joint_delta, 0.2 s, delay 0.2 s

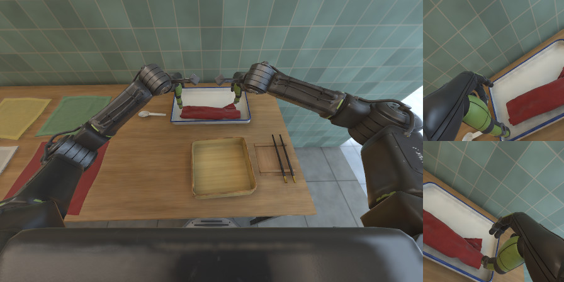R joints 73 34 -79 99 34 -70 69, 594 -98 155, 18 6 -98, 98 2 18, 45, tips 15 17 125, 23 77 125, 7 77 125, -10 40 66, -21 39 59. L joints 53 30 -51 100 25 -78 52, 595 123 152, 18 -7 -98, -98 -2 -18, 61, tips 15 4 125, 18 -99 125, 5 -46 93, -10 -40 66, -21 -39 60. Torso joints 452. Base. Head 0 57. Camera 94 0 587, 54 0 -84, 0 -100 0

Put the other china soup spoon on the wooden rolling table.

R500500500500500500500499t500500500i500500499m500500500r500500499l499500500 L500500500500500500500510t500509498i497494499m501503482r500500500l501500500 B500500500
